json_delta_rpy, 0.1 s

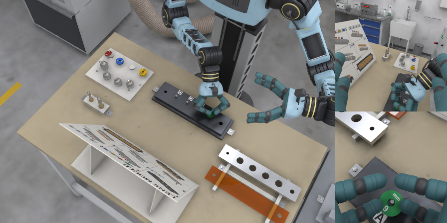R 403 177 66, 52 47 -71, 67 -74 0, 7, tips 19 -12 106, 19 11 105, -19 18 109, -19 -18 109. L 405 297 319, 35 -93 -13, -92 -36 14, 112, tips 19 66 131, 19 -66 131, -19 -66 131, -19 66 131. Base. Camera 992 407 1201, -39 -29 -87, -60 80 1

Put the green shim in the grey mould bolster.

{"right": {"position": {"x": -0.1, "y": 0.0, "z": -2.4}, "grip": 0.05}}
